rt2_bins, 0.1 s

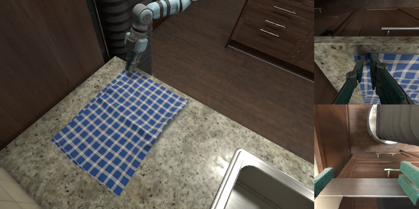R 222 -253 881, 0 0 -100, 0 100 0, 120. L 333 356 937, 40 -5 -91, 2 100 -5, 14. Camera 747 768 1527, -46 -28 -85, -57 82 3

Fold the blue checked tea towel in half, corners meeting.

0 128 128 128 128 128 128 0 128 126 128 128 128 128 225
